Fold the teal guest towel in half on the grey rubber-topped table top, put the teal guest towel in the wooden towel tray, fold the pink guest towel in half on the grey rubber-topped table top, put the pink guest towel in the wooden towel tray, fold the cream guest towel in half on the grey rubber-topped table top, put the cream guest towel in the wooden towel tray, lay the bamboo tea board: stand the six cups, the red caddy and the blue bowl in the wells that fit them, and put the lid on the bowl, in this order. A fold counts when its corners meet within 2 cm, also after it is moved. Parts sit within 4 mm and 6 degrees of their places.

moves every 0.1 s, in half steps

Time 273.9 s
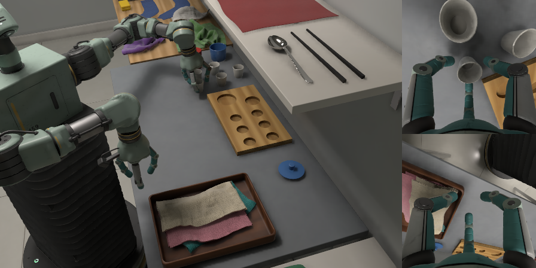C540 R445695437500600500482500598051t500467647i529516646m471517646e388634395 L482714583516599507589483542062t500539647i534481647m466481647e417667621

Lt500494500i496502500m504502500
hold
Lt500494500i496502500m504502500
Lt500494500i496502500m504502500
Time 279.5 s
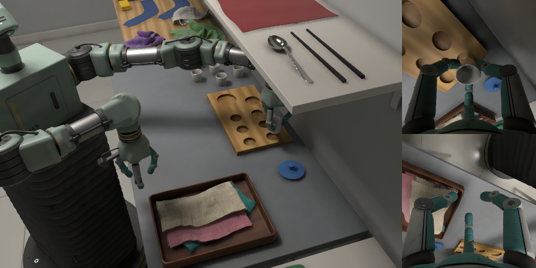C540 R445695437500600500482500598051t500467647i529516646m471517646e389634395 L550703501508600500600492500037t500524646i524486646m476486646e480648529

hold
hold
L490496501
L489496499
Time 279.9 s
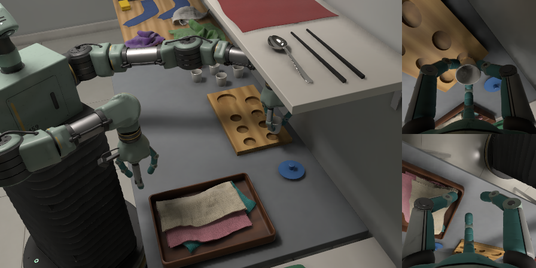C540 R445695437500600500482500598051t500467647i529516646m471517646e389634395 L550703501508600500600492500037t500524646i524486646m476486646e480648529

hold
hold
L493496501
L493496501
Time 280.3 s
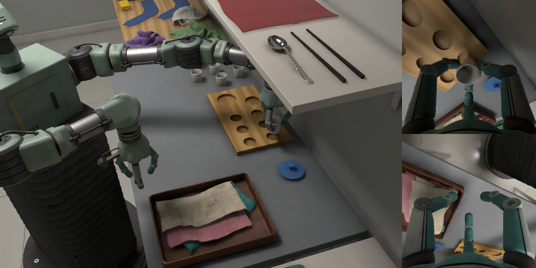C540 R445695437500600500482500598051t500467647i529516646m471517646e389634395 L550703501509600500600491500037t500524646i524486646m476486646e480648531

hold
hold
L493498501
L493500501
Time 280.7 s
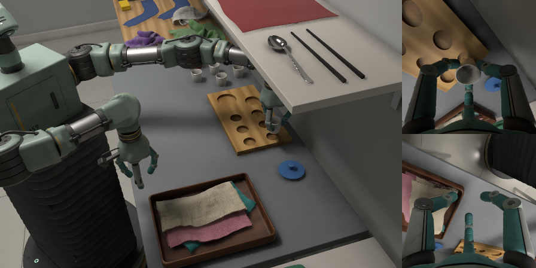C540 R445695437500600500482500598051t500467647i529516646m471517646e389634395 L550703501509600500600491500037t500524646i524486646m476486646e480648531

L493504501
L491508502
L490510501
L490512501
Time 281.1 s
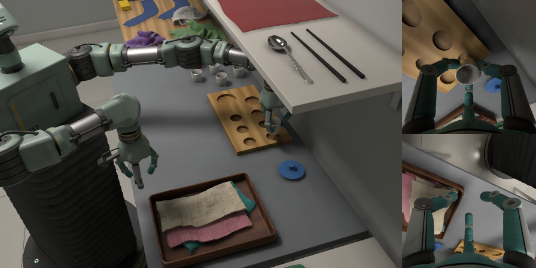C540 R445695437500600500482500598051t500467647i529516646m471517646e389634395 L549705501509600500600491500037t500524646i524486646m476486646e480649532

L490512501
L491512502
L493512501
L493512501
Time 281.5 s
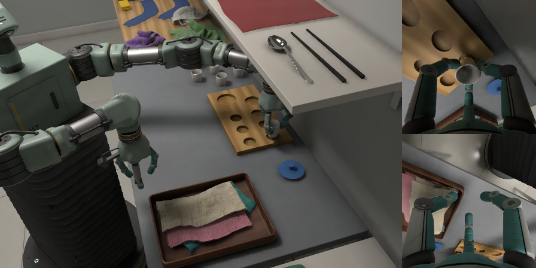C540 R445695437500600500482500598051t500467647i529516646m471517646e389634395 L549708501509600500600491500037t500524646i524486646m476486646e480651534

L493512501
L493512501
L494512500
L494512500
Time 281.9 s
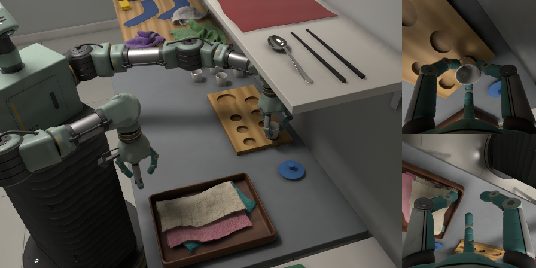C540 R445695437500600500482500598051t500467647i529516646m471517646e388634395 L549710502509600500600491500037t500524646i524486646m476486646e480652534

L494512500
L494512500
L494510500
L494508500
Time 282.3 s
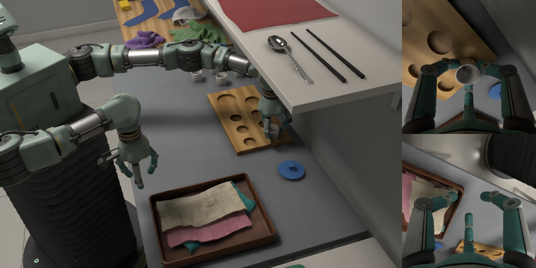C540 R445695437500600500482500598051t500467647i529516646m471517646e388634395 L549713501509600500600491500037t500524646i524486646m476486646e480653534

hold
hold
hold
L496500501t500491497i487507495m513508495
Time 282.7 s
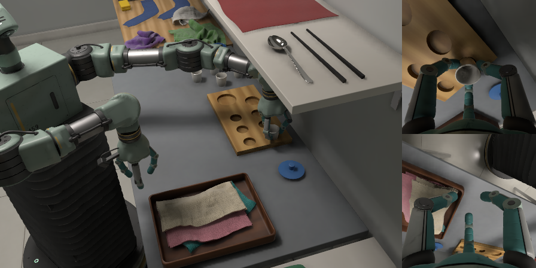C540 R445695437500600500482500598051t500467647i529516646m471517646e389634395 L549713501509600500600491500037t500523646i524486646m476486646e480654534

L496498501t500496499i495503498m505503498
Lt500501500i501500500m499500500
Lt500502500i502499500m498499500
Lt500503500i503499500m497499500
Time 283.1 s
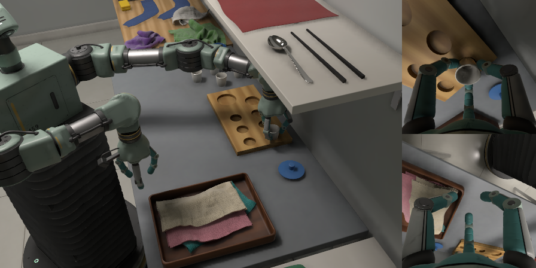C540 R445695437500600500482500598051t500467647i529516646m471517646e389634395 L549713501509600500600491500041t500526646i526485646m474485646e480654534

Lt500504500i503498500m497498500
Lt500513500i509495500m491495500
Li506496500m494496500
Li505497500m495497500
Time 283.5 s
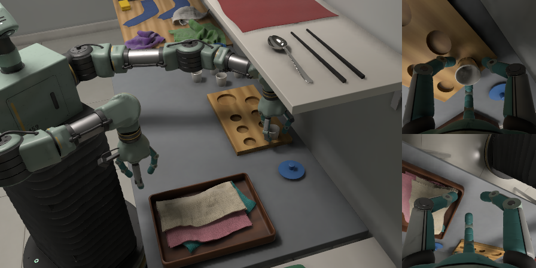C540 R445695437500600500482500598051t500467647i529516646m471517646e389634395 L549713501509600500600491500059t500537647i533481646m467481646e480654534

hold
hold
hold
hold
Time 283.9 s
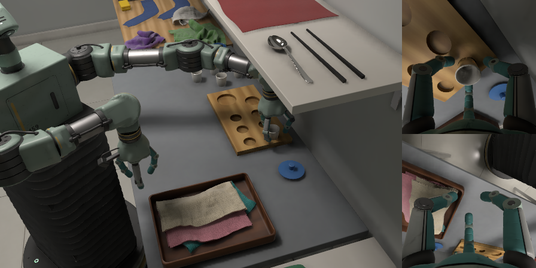C540 R445695437500600500482500598051t500467647i529516646m471517646e389634395 L549713501509600500600491500062t500539646i533481646m467480646e480654534

hold
L494488500
L493480501
L494468500
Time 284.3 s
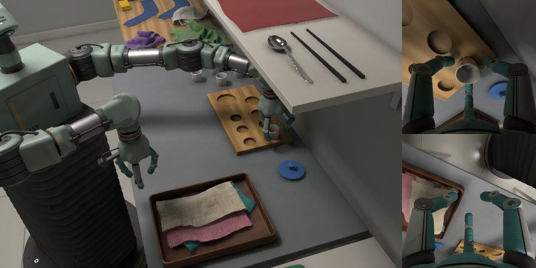C540 R445695437500600500482500598051t500467647i529516646m471517646e389634395 L549712501508600500600492500062t500539646i533481646m467480646e480653534

L493458501
L493444504
L489436512499498499500
L480442531499494499500
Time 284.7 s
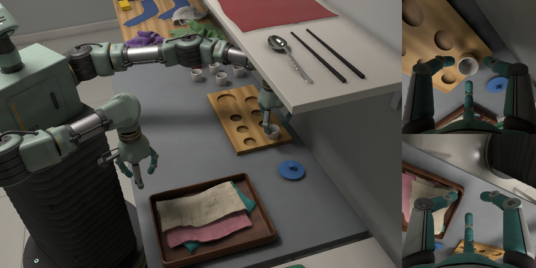C540 R445695437500600500482500598051t500467647i529516646m471517646e388634395 L548704502509600500600491501062t500539646i533481646m467480646e480649535

L468456555500490497500
L456474577500488497500
L449486593500484497500
L444494600500482497500
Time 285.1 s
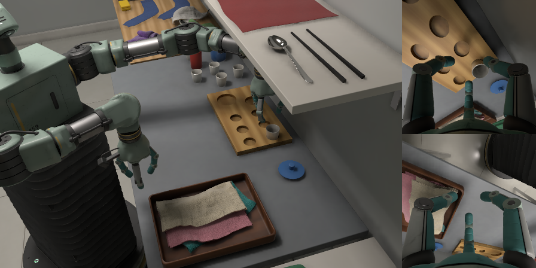C540 R445695437500600500482500598051t500467647i529516646m471517646e389634395 L543700514511599500599489508062t500539646i533481646m467480646e478647551

L444496603501482499500
L443498601501482499500
L444496603503482497500
L443498604502482496500
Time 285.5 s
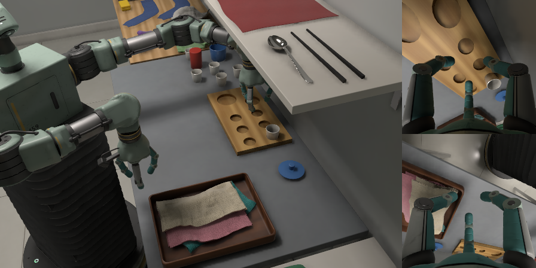C540 R445695437500600500482500598051t500467647i529516646m471517646e388634394 L535700530512599502598488517062t500539646i533481646m467480646e473648570

L443498604502482496500
L443498604500482497500
L444496603500482497500
L445496604500482497500
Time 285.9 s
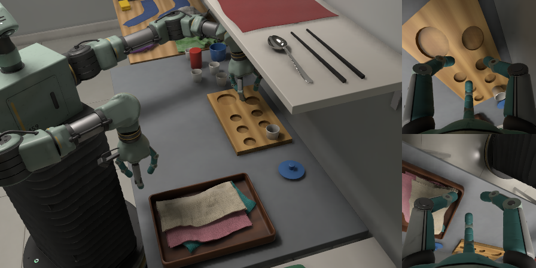C540 R445695437500600500482500598051t500467647i529516646m471517646e388634394 L527700547514599504595486527062t500539646i533481646m467480646e464651586

L444498603501482499500
L444498603501482499500
L444498603501482499500
L445498604502482496500
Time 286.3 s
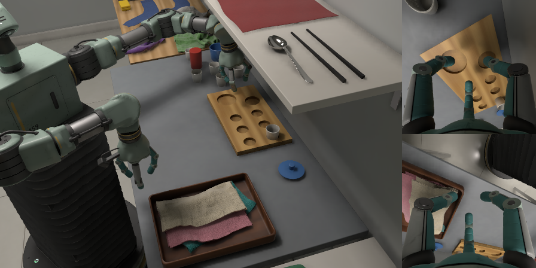C540 R445695437500600500482500598051t500467647i529516646m471517646e388634394 L519700563515599506592484536062t500539646i533481646m467480646e455654598

L445500604502482496500e433528557
L448504604500484497500e433530551
L450508600501484499500e441530545
L457512594500486500500e445526538
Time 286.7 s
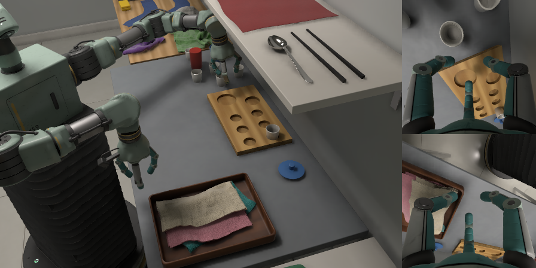C540 R445695437500600500482500598051t500467647i529516646m471517646e388634395 L512701579516598507588483544062t500539646i533481646m467480646e444659608

L462514584500488500500e448524532
L469512570500490500500
L472510556
L479506543501494501500
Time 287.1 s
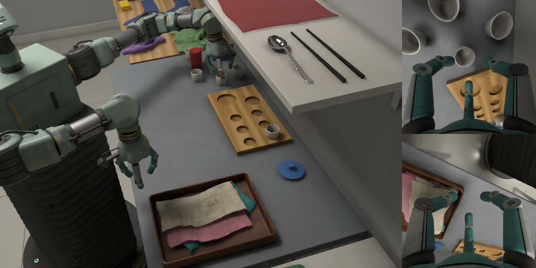C540 R445695437500600500482500598051t500467647i529516646m471517646e388634394 L507704590515599508586483548062t500539646i533481646m467480646e436662613

L484502530
L492500518
L494498508
hold
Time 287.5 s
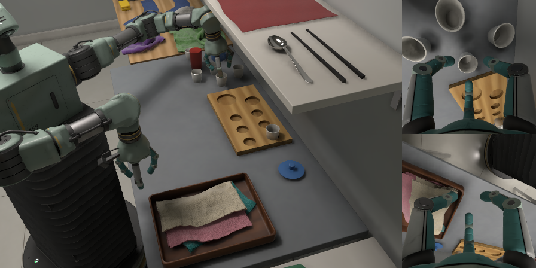C540 R445695437500600500482500598051t500467647i529516646m471517646e388634394 L506704594514599509585483549062t500539646i533481646m467480646e434662614

hold
hold
hold
hold
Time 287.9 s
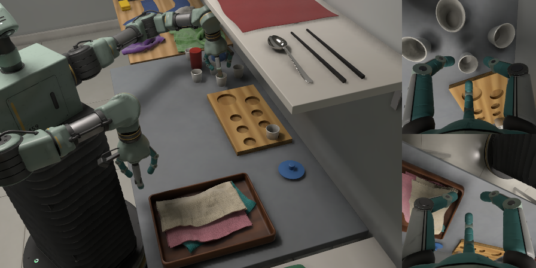C540 R445695437500600500482500598051t500467647i529516646m471517646e388634394 L506704594514599509585483549062t500539646i533481646m467480646e434662614

L501496499
hold
hold
hold
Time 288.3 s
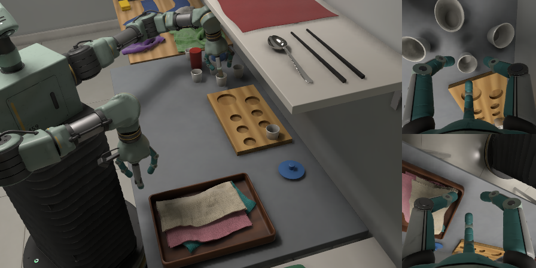C540 R445695437500600500482500598051t500467647i529516646m471517646e388634394 L507704593514599509585483549062t500539646i533481646m467480646e434662614

hold
L497500500
L500506500
L500514500
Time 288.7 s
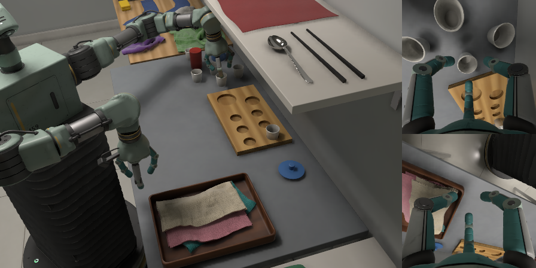C540 R445695437500600500482500598051t500467647i529516646m471517646e388634394 L507705593514599509585483549062t500539646i533481646m467480646e434662614

L500520500
L500524500
L499528499
L497528500
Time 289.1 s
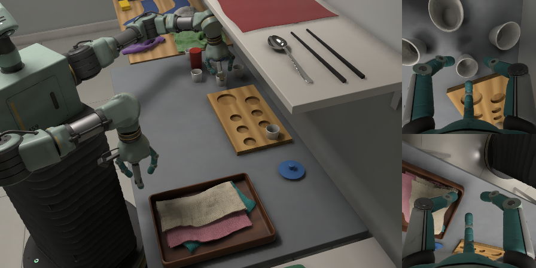C540 R445695437500600500482500598051t500467647i529516646m471517646e388634394 L507709593514599509585483549062t500539646i533481646m467480646e434663614

L497528500
L497522500
L497516500
L497508500
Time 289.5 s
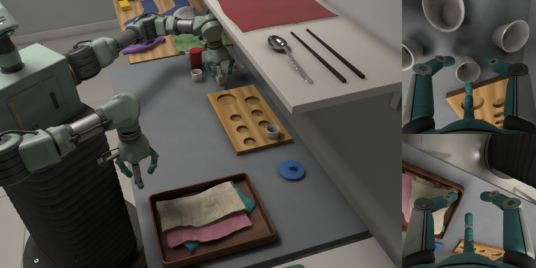C540 R445695437500600500482500598051t500467647i529516646m471517646e388634394 L507713593514599509585483549062t500539646i533481646m467480646e433664614

hold
hold
hold
Lt500496500i497502500m503502500
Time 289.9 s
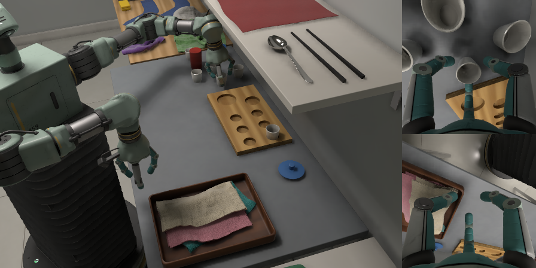C540 R445695437500600500482500598051t500467647i529516646m471517646e388634394 L507714593514599509585483549062t500539646i533481646m467480646e433664614

Lt500495500i496502500m504502500
Lm504502500
Lt500495500i496502500m504502500
Lt500495500i496502500m504502500
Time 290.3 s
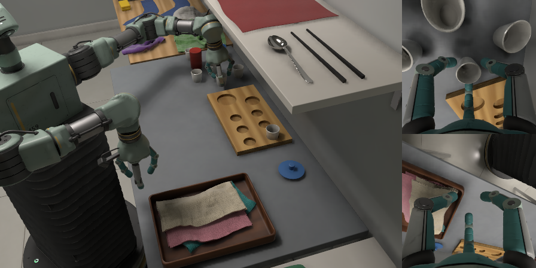C540 R445695437500600500482500598051t500467647i529516646m471517646e388634394 L507714593514599509585483549051t500533646i529483646m471483646e433664614

Lt500495500m503502500
Lt500495500i497502500m503502500
Lt500495500i497502500m503502500
Lt500495500i497502500m503502500
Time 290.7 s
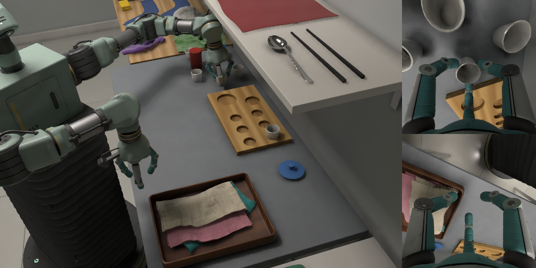C540 R445695437500600500482500598051t500467647i529516646m471517646e388634394 L507714593514599509585483549042t500527647i526485646m474485646e433664614

Lt500498500i497502500m503502500
Lt500498499
Lt500495498i494504498m506504498
Lt500493497i492505497m508505497
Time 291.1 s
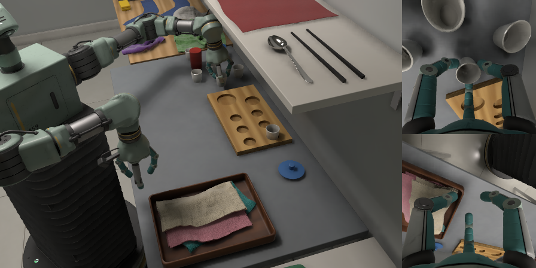C540 R445695437500600500482500598051t500467647i529516646m471517646e388634394 L507714593514599509585483549040t500526646i525485646m475485647e433664614

Lt500493498i491505497m509505497
hold
hold
L497490500
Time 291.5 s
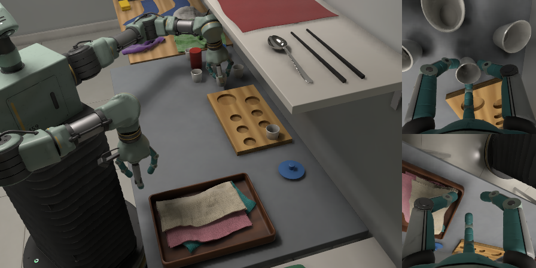C540 R445695437500600500482500598051t500467647i529516646m471517646e388634394 L507714593514599509585483549039t500525646i525486646m476485646e433664614

L497480500
L499464499
L499450496
L505442485499502499500
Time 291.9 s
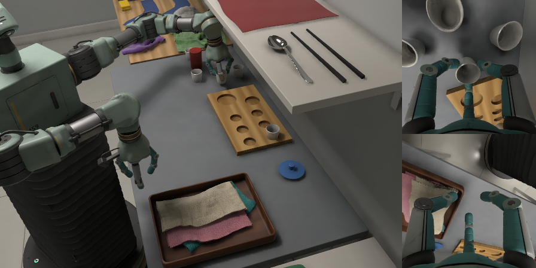C540 R445695437500600500482500598051t500467647i529516646m471517646e388634394 L507709593514599509585483549039t500525646i525486646m476485646e434663614

L512442468500506500500
L525456443500512500500e547486472
L537472422500516500500
L547486405500520500500
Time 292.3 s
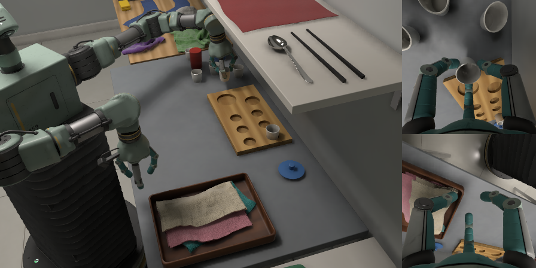C540 R445695437500600500482500598051t500467647i529516646m471517646e388634394 L511703585515599507588483544039t500525646i525486646m476485646e439661611

L550492397500522500500
L550494394500522500500
L549494393500522500500
L549494393500522500500
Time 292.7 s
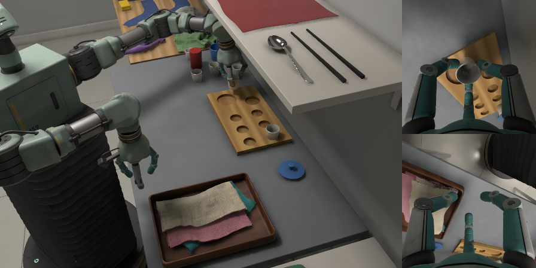C540 R445695437500600500482500598051t500467647i529516646m471517646e388634395 L520703568515599506593484533039t500525646i525486646m476485646e450656603

L550494394500522500500
L550496394500522500500
L550496394500524500500
L550496394499524499500
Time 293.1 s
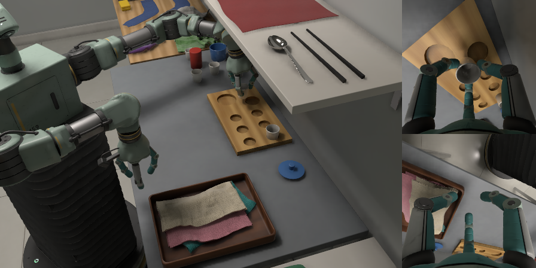C540 R445695437500600500482500598051t500467647i529516646m471517646e388634395 L528702551515599504596484522039t500525646i525486646m476485646e460653592

L550494394499522499500e561474412
L549496393499522499500e560480407
L550496394500522500500e556478400
L547500397500520500500e552486398
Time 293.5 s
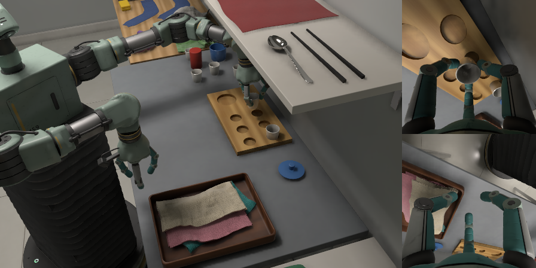C540 R445695437500600500482500598051t500467647i529516646m471517646e388634395 L536702535516599502598484510039t500525646i525486646m476485646e469649578

L544506405500518500500e547492399
L538510419500514497500e539500412
L531512432499512499500e530506425
L522510449
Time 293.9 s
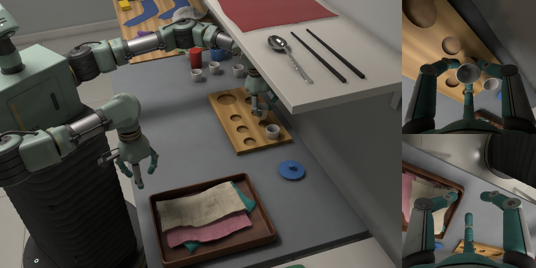C540 R445695437500600500482500598051t500467647i529516646m471517646e388634395 L542705522516599501599484502039t500525646i525486646m476485646e475648564

L514508464500506500500
hold
hold
hold
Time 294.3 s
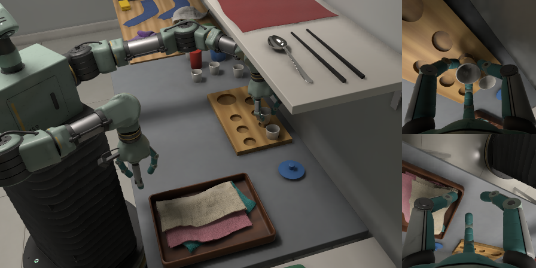C540 R445695437500600500482500598051t500467647i529516646m471517646e388634395 L544706518516599501599484500039t500525646i525486646m476485646e477649559

L497496500499500499500
hold
hold
Li491504497
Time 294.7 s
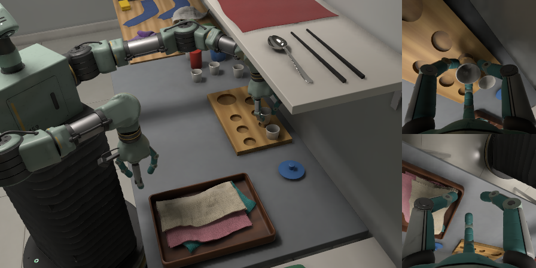C540 R445695437500600500482500598051t500467647i529516646m471517646e388634395 L544706518516599500599484500039t500525646i525486646m476485646e476649560

L497498500
L497500500
L497504500
L499508499501500501500
